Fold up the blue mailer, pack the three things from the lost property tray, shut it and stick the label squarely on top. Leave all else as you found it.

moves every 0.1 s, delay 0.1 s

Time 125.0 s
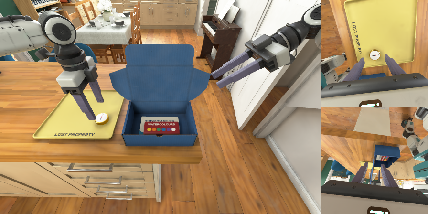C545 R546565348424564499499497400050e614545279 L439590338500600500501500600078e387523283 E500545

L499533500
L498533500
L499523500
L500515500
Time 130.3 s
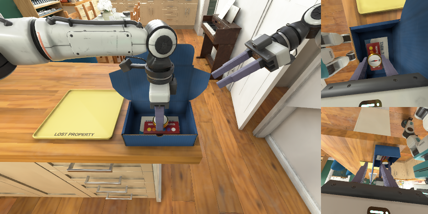C545 R546565348424564499499496400050e614545279 L498593325500600499500501600053e427519301 E500545

L500513500e499502500
L499507500
L500504500500500500510
L500502500500500500509
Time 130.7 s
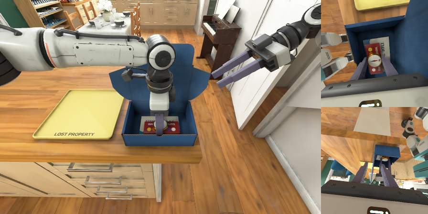C545 R546564348424564499499497400050e614545279 L498598325500600500500500600053e427522302 E500545

hold
hold
hold
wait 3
L500477499
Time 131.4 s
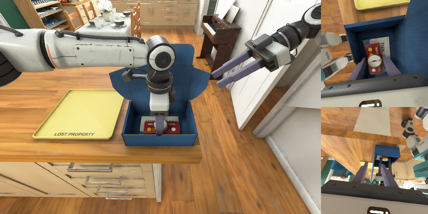C545 R546564348424564499499497400050e614545279 L498599325500600500500500600062e427522302 E500545

L499455498500500500488
L492452496500500498500
L483462494500500497500
L471475497500500493500e459492487
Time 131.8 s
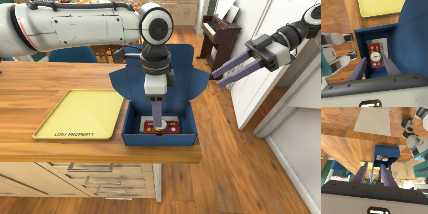C545 R546564348423564499499497400050e614545279 L495582324502600500500500600062e424516300 E500545

L461487500499500489500e444503482
L454493502499500487500e437513476
L452495503498500487500e441517472
L451495505499500487500e447517468
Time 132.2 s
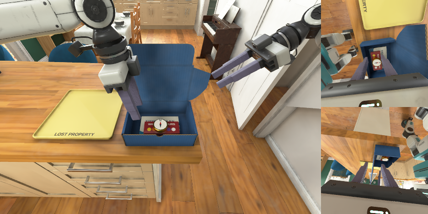C545 R546564348423564499499497400050e614545279 L478576324519598500500500600050e402517292 E500545

L453495507499500487500
L460493510499500486500
L468493513499500484500
L475493517499500483500
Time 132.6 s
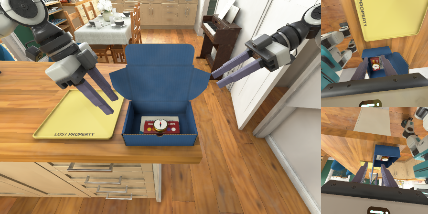C545 R546564348423564499499497400050e614545279 L459574327539592499500501600050e382525278 E500545

L478492520499499482500
L482492523499499482500
L487493526499500483506
L493494535499500486500
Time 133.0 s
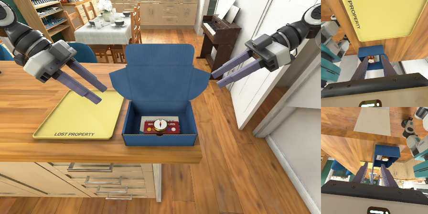C545 R546564348424564499499497400050e614545279 L450570337563578498500503600050e376532272 E500545

L498495544500499489500e521504526
L504497549500499491500e531500533
L508497548500500493500
L507499531500500496500
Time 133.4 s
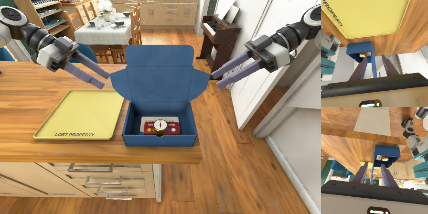C545 R546565348424565499499497400050e614545279 L450569355575566497501504600056e384535282 E500545

L504500512
hold
hold
hold
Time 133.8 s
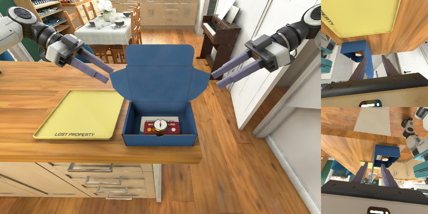C545 R546565348424564499499497400050e614545279 L451568361577564497501504600056e393535289 E500545

hold
hold
hold
hold
R480505501
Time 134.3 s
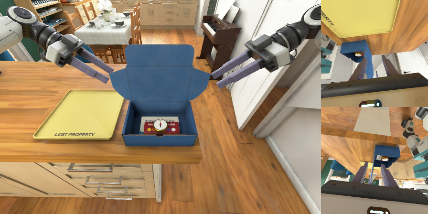C545 R546565348424564499499497400050e614545279 L451568361576564497501504600056e392535289 E500545

R460510501501499500500
R452511500 L500500500
R453509501e486504512
R453509500e485503512
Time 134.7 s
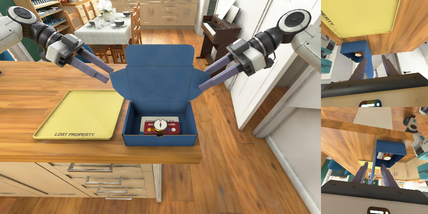C545 R530568348424565498500497400050e610548283 L451568361576564497501504600056e392535289 E500545

R456508500
R472505500
hold
hold
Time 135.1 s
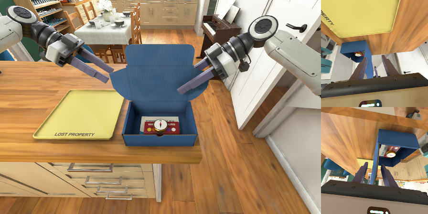C545 R515571348424565498500497400050e604549288 L452568361576564497501504600056e392535289 E500545

R501500500500500501460
R500500500500500500460
R500500500500500500460
R500499500500500500465
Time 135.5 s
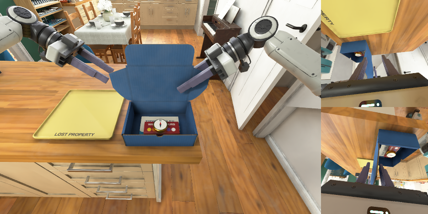C545 R515571348424564499500497400024e604549288 L451568361576564497501504600056e392535289 E500545

hold
R500500500
hold
hold
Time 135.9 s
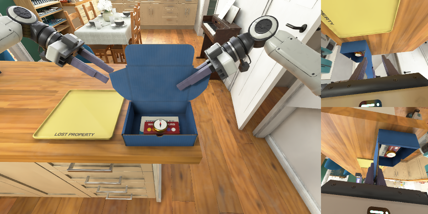C545 R515571348423564499499497400003e604549288 L451568361576564497501504600056e392535289 E500545

hold
L505500500501500500500
R500500499501500500500 L509499499
L511500499
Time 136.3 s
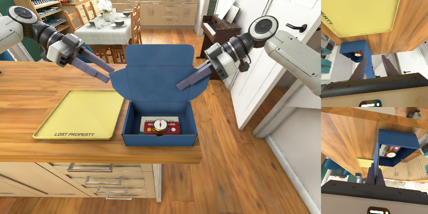C545 R515571348423564499499498400002e604549288 L453568361576564497501503600056e392535289 E500545

R500500499501500500500 L511500500
R500500499501500500500 L507500500
R500500499501500500500 L502500499
L501499495502500500500
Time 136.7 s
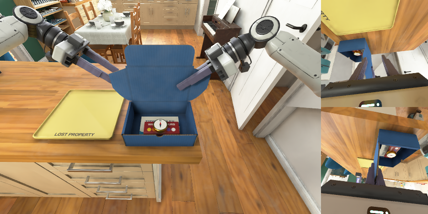C545 R515571348423564500499500400002e605550287 L456568360576564497501503600056e392535289 E500545

L502499490503500500500
L501499482
L502500476501500500503e479500481
L506500474e481500483
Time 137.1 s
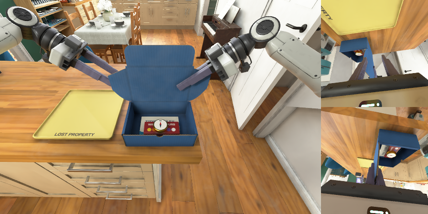C545 R515571347423564500500500400002e605550287 L457568355576565500500500600056e387536285 E500545

L511500476499501500505e487501486
R501500502 L519500481499501499500e493501492
L525500486499501499494e499500499
L531500492e505500505
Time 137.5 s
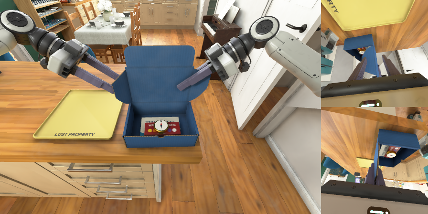C545 R515571347423564499501500400002e605550287 L463568346577564500500500600060e381536278 E500545

L534500497500500500474e510498511
L533500500e511498511
L530499503500500500460
L521500506500500500473
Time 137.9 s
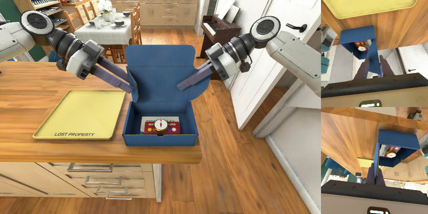C545 R515571348423564500500500400002e605549287 L477568345576565500501500600029e384535282 E500545

R498500500500501500528 L514500505500501499490
R498500501500501500500 L507500504500500499487
L502500504
hold
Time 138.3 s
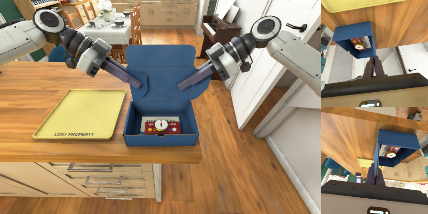C545 R515571348423564500500500400006e605549287 L481567347577564499501500600007e388535286 E500545

R502500500500500500539
R519496502
R537491504
R545489505e515491489
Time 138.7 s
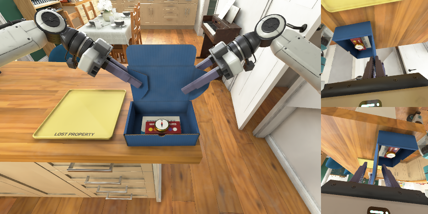C545 R520570348423564500500500400056e606549286 L481567347577564499501500600007e389535286 E500545

R545489505
R543489505
R540492508
R526502520
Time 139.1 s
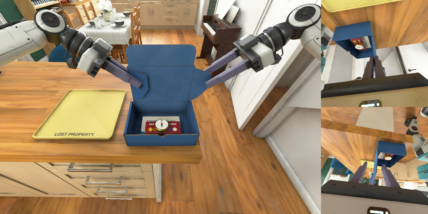C545 R539565350423564500500500400056e611546282 L481568347577564499501500600007e388535286 E500545

R509510529
R491510518
R481504500
R484501485
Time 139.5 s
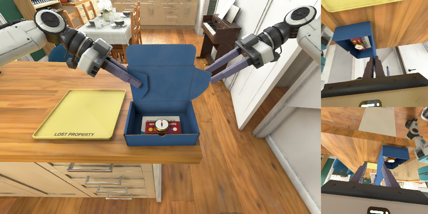C545 R543567358423564500500499400056e606545287 L481568347577564499501501600007e388535286 E500545

R486501477e519504483
R490501475500501500503e520505481
R488501476500500500504e514505486
R481501481
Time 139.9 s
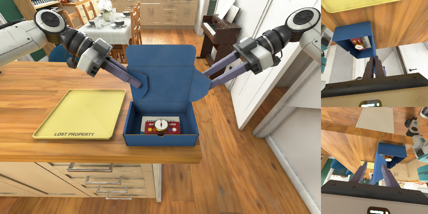C545 R537567349423564501499500400056e612546282 L481567347577564498502500600007e388535286 E500545

R475501486500500500497
R470500492500500500496
R467500496499499500474
R466500501
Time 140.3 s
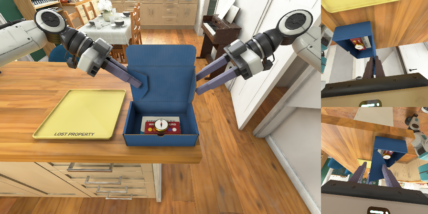C545 R526567344424565501499500400060e613548280 L481567347577564499502500600007e389535286 E500545

R470500504500500501460
R480499506500501501460
R490500507501501500461
R493500504
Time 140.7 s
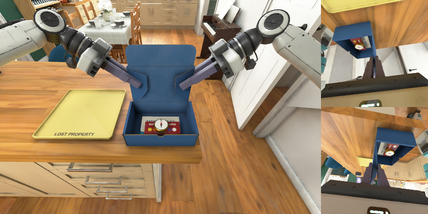C545 R516567346424564501499500400009e607549286 L481567347577564498503500600007e388535286 E500545

R495500503
R497500503
hold
hold
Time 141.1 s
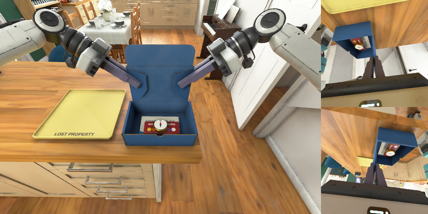C545 R515567347424565500500500400008e605548287 L480567347577564498502500600007e389535286 E500545

hold
L503500501500499500523
L501500502500499500540
L495500498500498500540
L487500494500498500540
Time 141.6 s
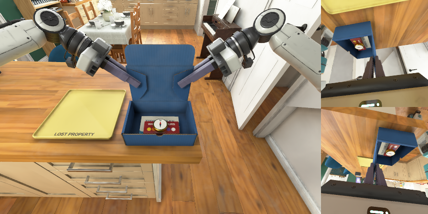C545 R515567347424565500500500400008e605548287 L480567347577564498502500600007e389535286 E500545

R499500500 L478500491500499500534
L474500490
L470500493e485499484
L468496498500500499500e488497487
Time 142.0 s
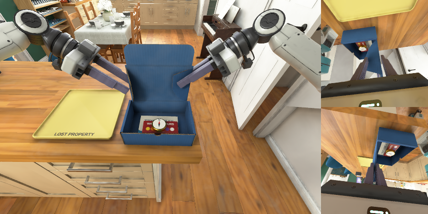C545 R514567347424564501499501400008e605548287 L471567344577564499501500600050e383536281 E500545

L479478505500500493500e495499495
L493460511500500487500e502499502
L500453516500500484500e508499510
L502454521500500484500e513498513
